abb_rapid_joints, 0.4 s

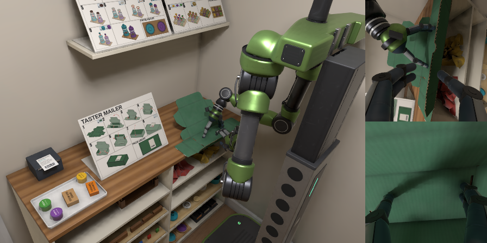R joints -9 -2 104 39 -91 106, 446 -93 876, 1 -1 -100, -4 -100 1, 126, tips 0 -76 145, 12 74 146, -12 75 146. L joints -58 -32 125 -11 -67 46, 332 -8 932, 85 -34 -40, -44 -4 -90, 42, tips 0 31 145, 12 -28 146, -12 -28 147. Torso joints 702. Base. Camera -333 1032 1845, 56 -61 -56, -71 -70 6
T_ROB_R: MoveAbsJ [-9.2,-2.3,103.8,38.6,-91.0,105.8], vmax, fine, tool0;
T_ROB_R: g_MoveTo 126.1;
T_ROB_R: Set_thumb [0.0,-75.7,145.1];
T_ROB_R: Set_index [11.5,74.4,146.4];
T_ROB_R: Set_middle [-11.5,74.7,146.1];
T_ROB_L: MoveAbsJ [-58.4,-32.0,124.6,-10.6,-66.6,45.8], vmax, fine, tool0;
T_ROB_L: g_MoveTo 41.6;
T_ROB_L: Set_thumb [0.0,31.1,145.2];
T_ROB_L: Set_index [11.5,-27.6,146.4];
T_ROB_L: Set_middle [-11.5,-27.6,146.8];
Set_torso [701.6];
Set_base [0.0,0.0,0.0];

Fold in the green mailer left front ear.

T_ROB_R: MoveAbsJ [-9.0,-2.5,102.1,38.9,-90.1,104.7], vmax, fine, tool0;
T_ROB_R: g_MoveTo 118.1;
T_ROB_R: Set_thumb [0.0,-71.8,146.9];
T_ROB_R: Set_index [11.5,68.4,148.6];
T_ROB_R: Set_middle [-11.5,64.7,150.2];
T_ROB_L: MoveAbsJ [-47.2,-35.1,128.4,8.2,-62.2,55.4], vmax, fine, tool0;
T_ROB_L: g_MoveTo 40.4;
T_ROB_L: Set_thumb [0.0,30.1,145.2];
T_ROB_L: Set_index [11.5,-27.7,146.3];
T_ROB_L: Set_middle [-11.5,-27.8,146.8];
Set_torso [700.6];
Set_base [-0.1,0.1,0.0];
